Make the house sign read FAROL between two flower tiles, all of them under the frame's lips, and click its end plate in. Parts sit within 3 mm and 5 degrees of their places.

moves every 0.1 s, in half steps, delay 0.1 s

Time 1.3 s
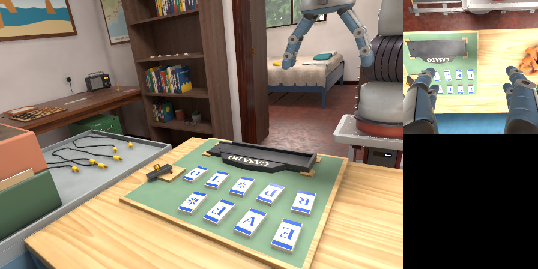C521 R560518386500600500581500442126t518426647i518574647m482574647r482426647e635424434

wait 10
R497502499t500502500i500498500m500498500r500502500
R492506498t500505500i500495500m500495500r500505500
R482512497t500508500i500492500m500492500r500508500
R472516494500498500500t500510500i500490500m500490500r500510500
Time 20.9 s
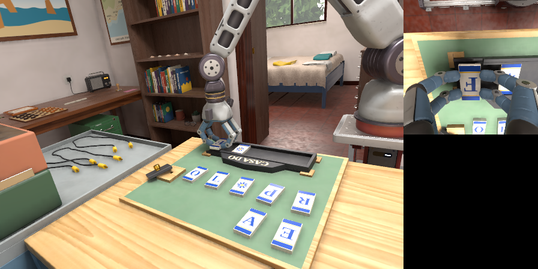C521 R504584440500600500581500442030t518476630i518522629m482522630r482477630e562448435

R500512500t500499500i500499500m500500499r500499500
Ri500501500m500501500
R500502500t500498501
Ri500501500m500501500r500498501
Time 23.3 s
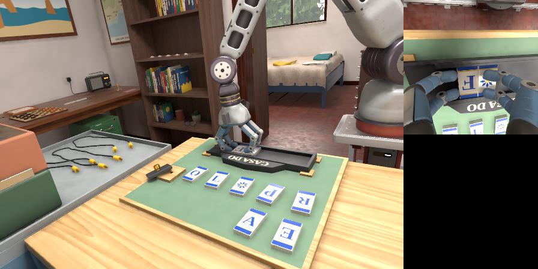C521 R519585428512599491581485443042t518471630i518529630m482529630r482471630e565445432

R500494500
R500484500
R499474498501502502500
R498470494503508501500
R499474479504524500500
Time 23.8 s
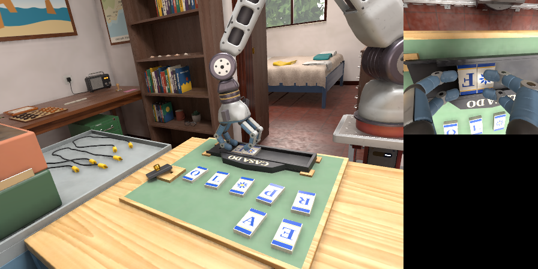C521 R519581428512599492580486442042t518471630i518529630m482529630r482471630e569443432

R498480463506542498500
R495488444508564497500
R494496428509582496500
R494500421511592498500
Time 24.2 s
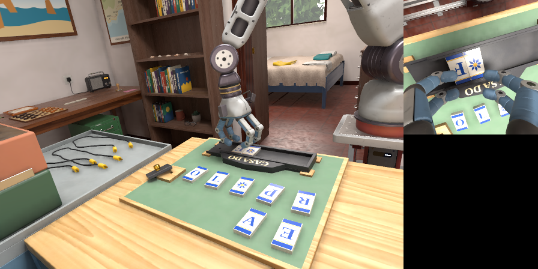C521 R518577421510599493559488420042t518471630i518529630m482529630r482471630e571441428

R493500419511598498500
R492500417511598498500
R492500417509598499500
R495500418507598500500
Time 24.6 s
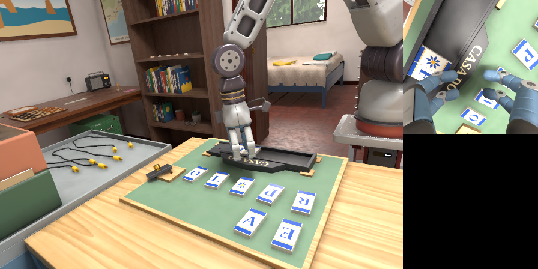C521 R516577403508600495492496400042t518471630i518529630m482529630r482471630e571442418

R495500418507598500500
R492500417507598500500
R493500419506600501500
R493500419504600502500
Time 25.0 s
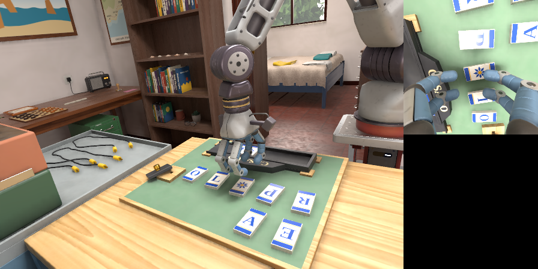C521 R515577385504600498427502431042t518471630i518529630m482529630r482471630e571444408

R493500419503598501500
R493506419503598501500
R493510419503598501500
R494518423503592501500
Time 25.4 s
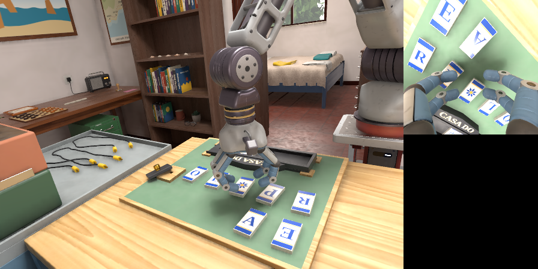C521 R513578365502600499400502508042t518471630i518529630m482529630r482471630e570449396

R495520432501582502500
R496520450501560502500
R497518469499538503500
R497512485498520501500
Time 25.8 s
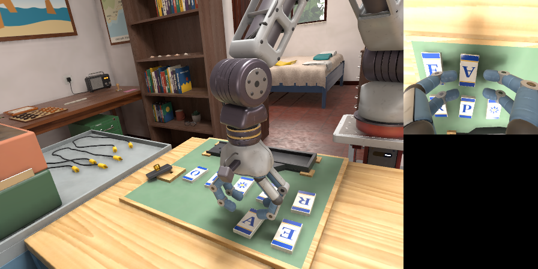C521 R512582353501600500416500555042t518471630i518529630m482529630r482471630e568453390

R500508496
hold
hold
hold
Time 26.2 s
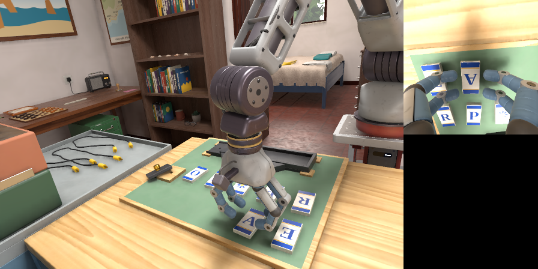C521 R512584351500600500422500562042t518471630i518529630m482529630r482471630e567455388

R500500500
R498502501500502500500
R498508501
R499514503
R499518503
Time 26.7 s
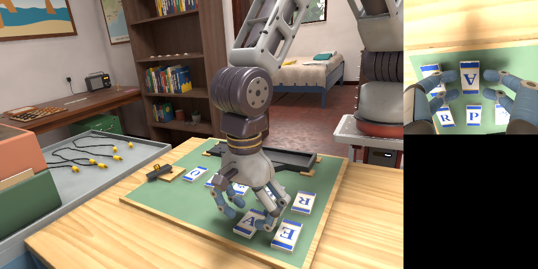C521 R511584351500600500422500563042t518471630i518529630m482529630r482471630e567455388

R498520501t500502500i500499500m500498500r500501500
R500516500t500505500i500495500m500495500r500505500
R500510500
R500506500t500499500i500495500m500495500r500505500
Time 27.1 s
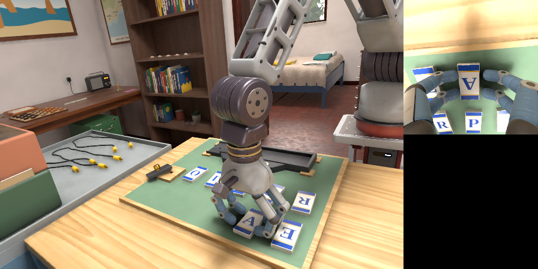C521 R511588351500600500422500563036t518474630i518526630m482526630r482474630e565457387

Ri500495500m500495500r500500501
Rt500501499i500496498m500495498r500505498
Rt500507498i500491496m500490496r500511496
Rt500510496i500487493m500486493r500516493
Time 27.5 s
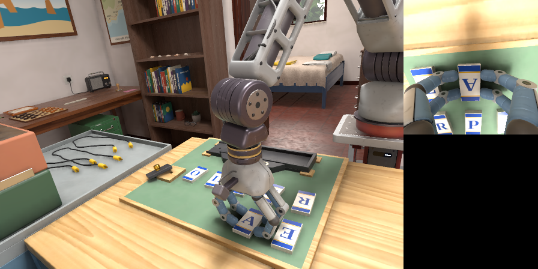C521 R511589351500600500422500563033t518474630i518523630m482523630r482475630e565457387

Rt500508497i500487494r500515494
R500498500
R500490500
R500480500i500488495
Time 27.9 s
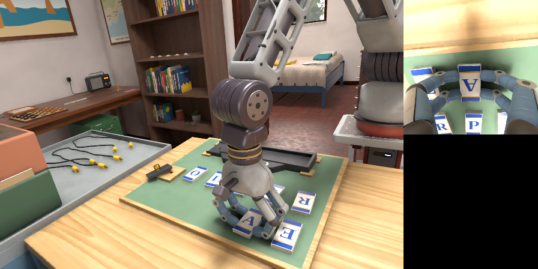C521 R511589351500600500422501563031t518476630i518522629m482522629r482476630e565457387

R499468503m500487495
R500460507500494500500
R498460523500476500500
R495466541500456500500
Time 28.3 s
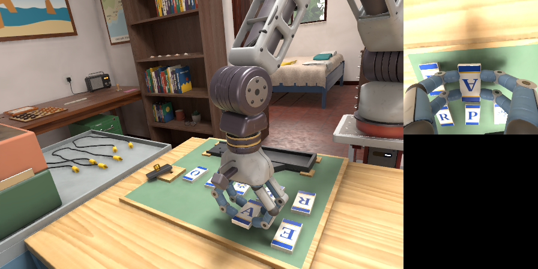C521 R511581352500600500419500559031t518476630i518522629m482522629r482476630e569452391

R493478564501434502500
R492488581501416502500
R491496589500408500500
R491500594502404499500
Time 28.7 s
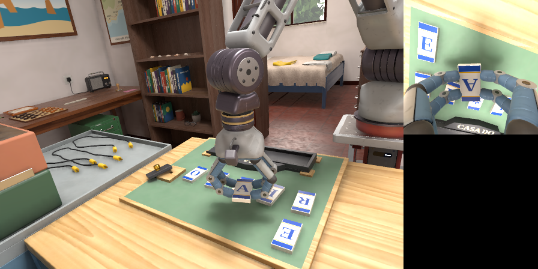C521 R510577367500600500401500510031t518476630i518522629m482522629r482476630e569448400

R491500594502402499500
R493498593500400500500
R493498593500400500500
R491500594501402502500
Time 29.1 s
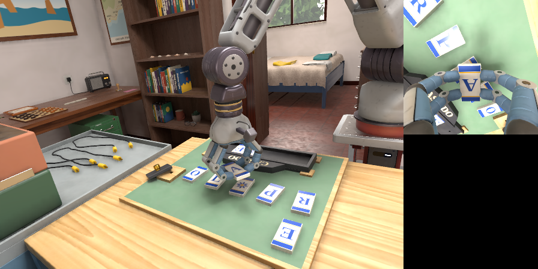C521 R508577385500600499414500448031t518476630i518522629m482522629r482476630e569446408

R491502594501402502500
R491498594503400501500
R490498592502400499500
R490500592502402499500
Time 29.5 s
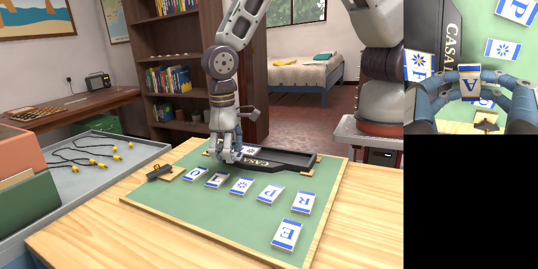C521 R506577406500600500472500404031t518476630i518522629m482522629r482476630e568444418

R493504593501402502500
R493506593501402502500
R491510586500408500500
R492514576502418499500
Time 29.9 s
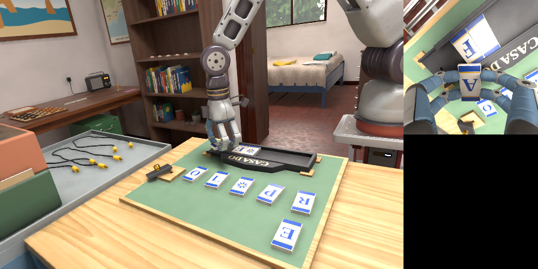C521 R504578428500600499551499414031t518476630i518522629m482522629r482476630e566444431

R495514558503438501500
R498514537501460502500
R499510517500480500500
R500506504
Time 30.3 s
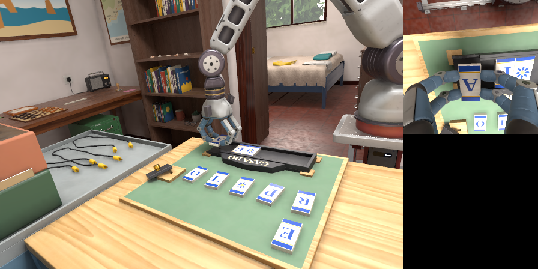C521 R504581439500600500581500441031t518476630i518522629m482522629r482476630e564446435

R500504500
hold
hold
hold
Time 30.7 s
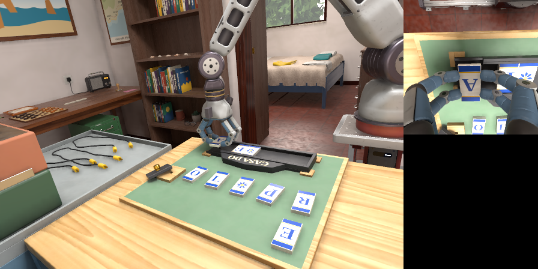C521 R503582440500600500581500442031t518476630i518522629m482522629r482476630e564447435

R500504500
R500510500501502502500
R502518499
R501522497t500506497i500491497m500490497r500511496
R499520498t500502499i500497499m500496499r500504499
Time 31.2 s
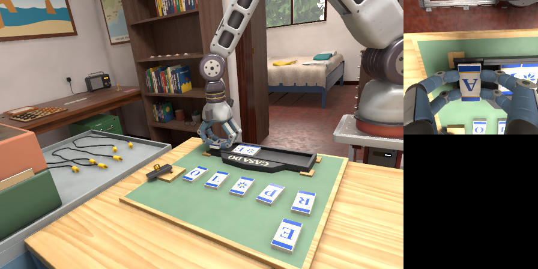C521 R504584439500600500581500441031t518476630i518522629m482522629r482476630e562447435

R500512500t500499500i500499500m500499500r500500501
Ri500500499m500500499r500499500
Rt500499500i500501500m500501500
Rt500499500r500499500
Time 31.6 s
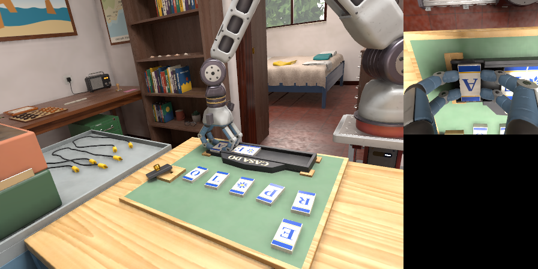C521 R504587439500600500581501441034t518474630i518524629m482524630r482474630e561449435

Rt500497500i500503500m500503500r500497500
Rt500496500i500503500r500497500
Rt500498500m500503500r500497500
R498500501499500498500m500503500r500497500
R500496500495500492500
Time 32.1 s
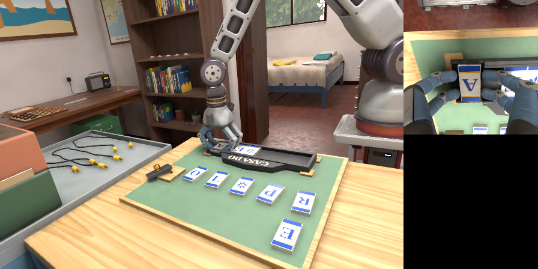C521 R504587439500600500581500441040t518470630i518527630m482526630r482472630e561449435

R501492497490500488500m500500499
R504492495488498484500i500501500m500501500r500501500
R512494492490498485500
R524496485494500490500t500500501i500501501m500501501r500501501
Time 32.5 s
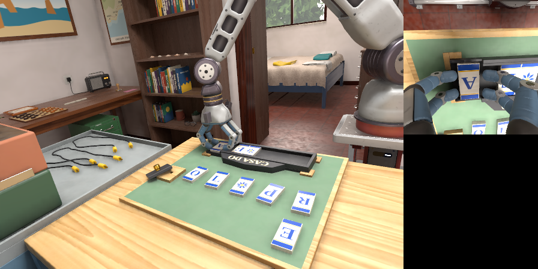C521 R505585438509599493581488442041t518471630i518527630m482528629r482470630e559451437

R534498476i500501501
R542498469
R544500469
R541500471
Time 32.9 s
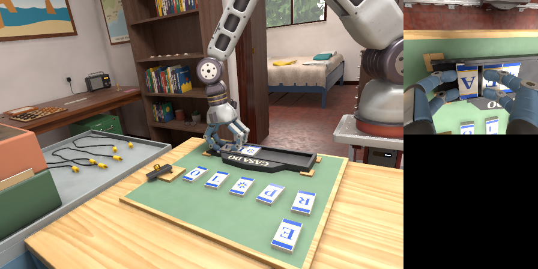C521 R512585433512599491580485442042t518470631i518528631m482529630r482471631e563447434

R534500476
R522500483
R512500492
hold
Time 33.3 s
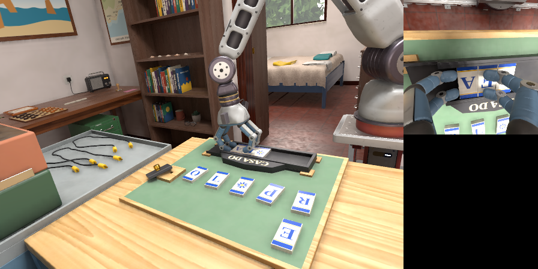C521 R518585429512599491580485442042t518470631i518528631m482529630r482471631e565445432

hold
hold
R500492500
R499484498
R501474497501500502500
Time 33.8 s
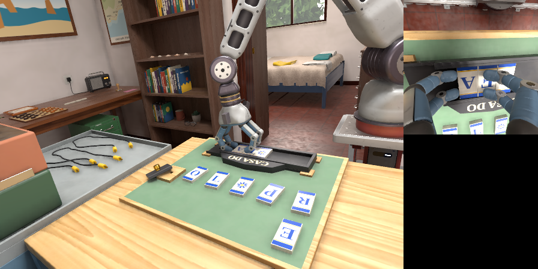C521 R519584428512599491580485442042t518471631i518528631m482529630r482471631e566444432

R502470492502500503500
R510472475502498503500
R516480451502498503500
R526490426502498503500
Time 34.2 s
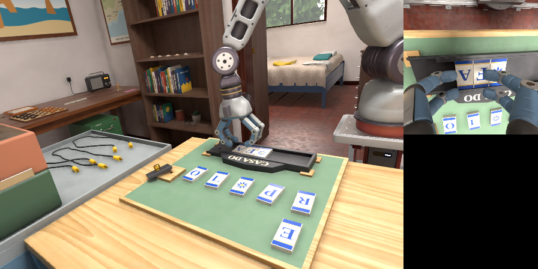C521 R520579426511599492581487443042t518471631i518528631m482529630r482471631e571441430

R532496406503498505500
R537500395503498505500
R538500392503498505500
R538500392503498505500
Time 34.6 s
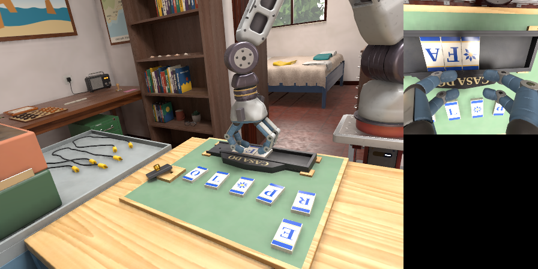C521 R527577404507600496582492444042t518471631i518528631m482529630r482471631e578438417

R538500392503496505500
R538506392503496505500
R538510392500498504500
R535516399499498503500
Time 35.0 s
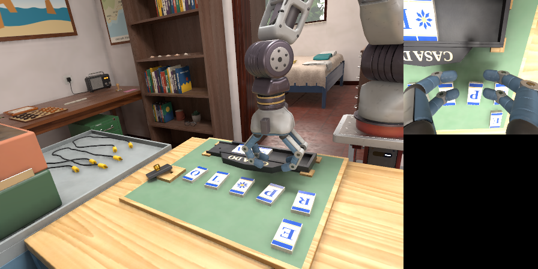C521 R535578380502600499584498445042t518471631i518528631m482529630r482471631e583438404

R531520411501498502500
R523520435501498502500
R515518460
R506512480498500501500
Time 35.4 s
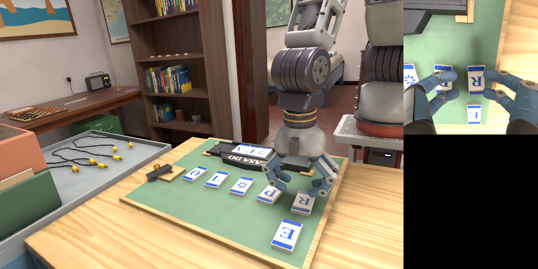C521 R541582364501600501585500447042t518471631i518528631m482529630r482471631e583441396

R502508492
hold
hold
hold
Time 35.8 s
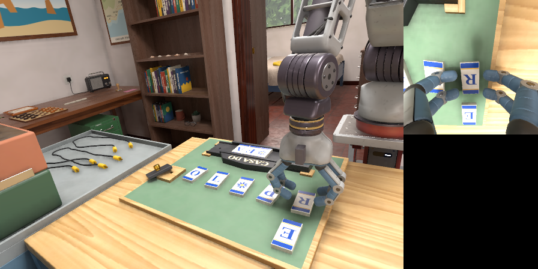C521 R542583362500600500585500447042t518471631i518528631m482529630r482471631e583442394

R500502500
R499502498500498500500
R499508498
R499512498500498500500
R499516498
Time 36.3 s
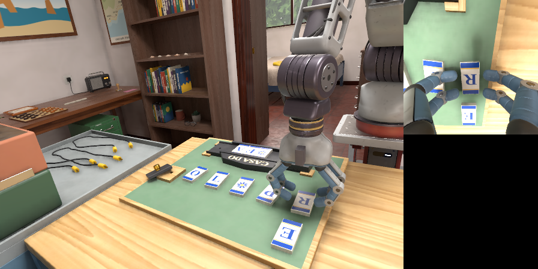C521 R542584361500600500585500447042t518471631i518528631m482529630r482471631e582442393

R500518500t500502500i500498500m500499500r500502500
R500516500t500506500i500495500m500495500r500505500
R500510500r500505500
R500506500i500495500m500495500r500505500
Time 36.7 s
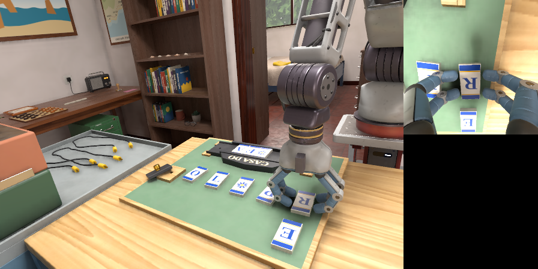C521 R542588361500600500585500448038t518473631i518527631m482528630r482473631e580444392

Rt500497500i500499500m500495500r500505500
Rt500499499i500497499m500498499r500503499
Rt500503498i500492497m500493497r500508496
Rt500508496i500486494m500487494r500514493
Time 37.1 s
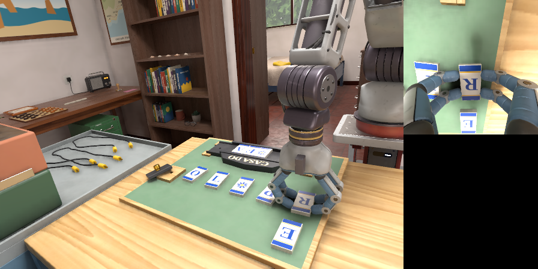C521 R542588361500600500585500448035t518474630i518524631m482524630r482476631e580445391

R500502500t500508497i500486494m500486494r500515493
R500500500
R500492500
R500482500
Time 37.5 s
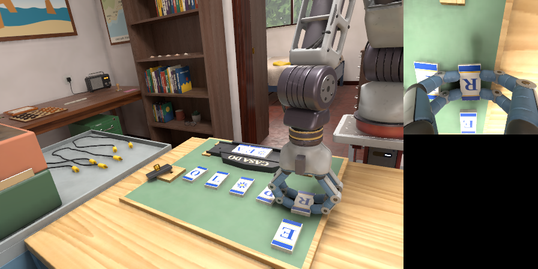C521 R542588361500600500585500448031t518476630i518522630m482522629r482476630e580445391

R498468501
R495460508
R489460524
R479466542
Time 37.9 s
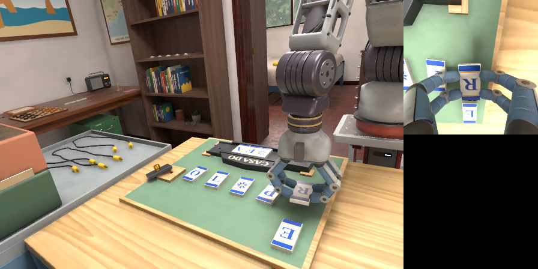C521 R541581362500600500585500448031t518476630i518522630m482522629r482476630e583441395

R469478563500502500500
R461490580
R456496590502502499500
R453498594
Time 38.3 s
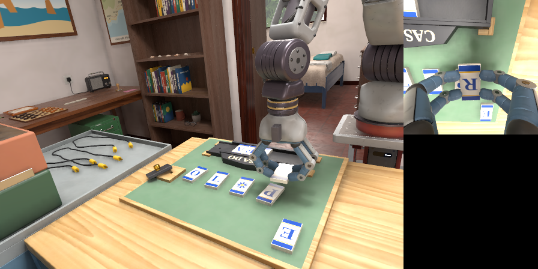C521 R534577377500600499585499447031t518476630i518522630m482522629r482476630e583438403

R453500594501504502500
R455500593
R455500593
R453500594502502499500
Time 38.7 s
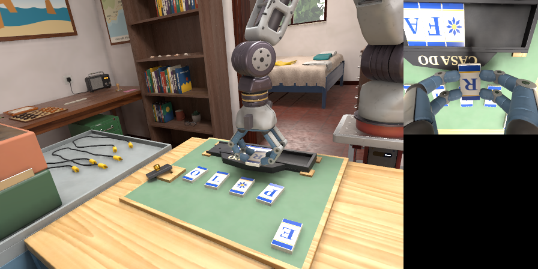C521 R523577400500600499584500445031t518476630i518522630m482522629r482476630e577439416

R453500594
R453500594501504502500
R455502593
R454506591
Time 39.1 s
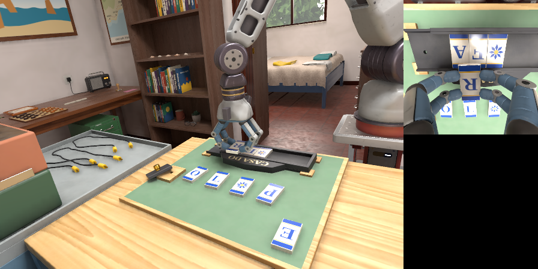C521 R514577418500600499582499443031t518476630i518522630m482522629r482476630e573440423

R455512586501502502500
R463514579
R475514557502502499500
R482514535
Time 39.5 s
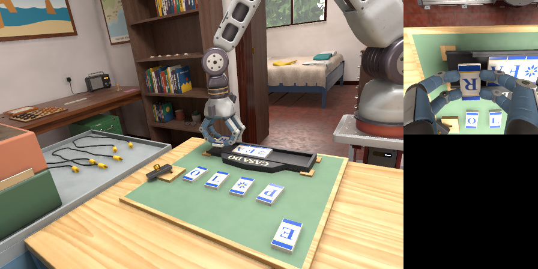C521 R505580436500600499582500442031t518476630i518522630m482522629r482476630e567444433

R491512515
R499506506501500502500
R500502500
hold
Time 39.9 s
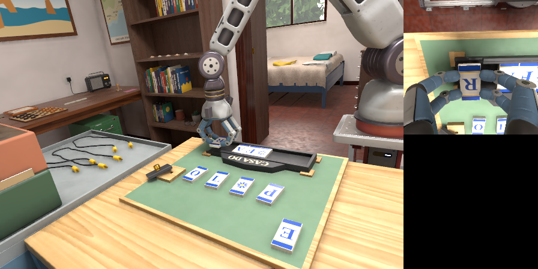C521 R503582440500600500582500442031t518476630i518522630m482522629r482476630e564446435

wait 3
R500504500
R502510499500502500500
R502516499
R502520499t500506497i500490496m500491496r500511496
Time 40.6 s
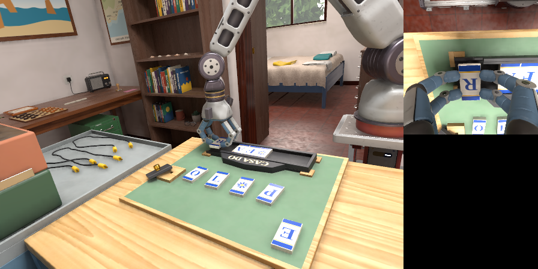C521 R503583439500600500581500442031t518476630i518522630m482522629r482476630e563447435

R500518500t500502499i500497499m500497499r500504499
R500512500t500499500i500500501m500500501r500500501
Ri500501500m500501500r500499500
Rt500499500
